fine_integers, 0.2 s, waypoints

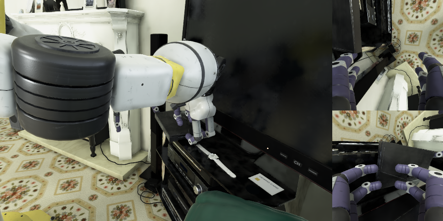R 858 104 35, 0 46 -89, -29 85 44, 50, tips 29 -40 211, 29 35 210, -29 35 210, -29 -32 209. L 636 371 -12, 30 -1 -95, -94 -18 -29, 202, tips 29 117 235, 29 -116 235, -29 -117 235, -29 117 235. Camera 617 -678 413, 16 93 -34, 99 -16 3
85844,10400,3497,-4369,29569,7244,4961,2944,-3999,21127,2948,3522,21028,-2948,3524,21028,-2948,-3223,20916,63607,37078,-1233,-22483,18861,-3598,20170,2948,11674,23459,2948,-11557,23476,-2948,-11674,23456,-2948,11686,23450

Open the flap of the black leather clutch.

84959,10387,2867,-3293,30030,7654,3461,2943,-3155,21029,2948,3467,21035,-2948,3468,21035,-2948,-4175,21310,64142,36480,-1222,-21705,19917,-3578,20170,2948,11686,23453,2948,-11771,23385,-2948,-11674,23456,-2948,11688,23449
